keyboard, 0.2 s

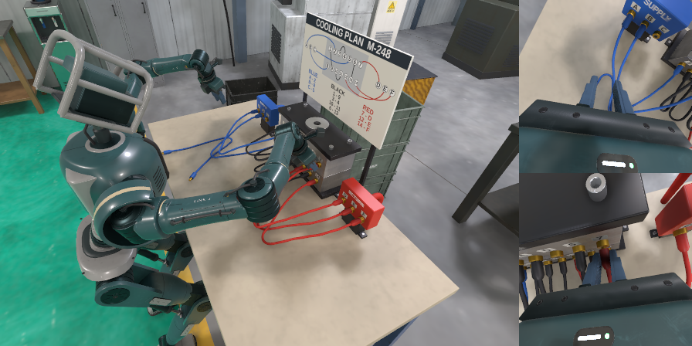R 195 666 786, 51 83 24, 44 0 -90, 16. L -166 597 1146, 27 92 30, 71 1 -70, 28. Base. Camera 808, 0 67 75, 100 -1 0

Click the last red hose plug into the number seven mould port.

R> d4 w2 x16
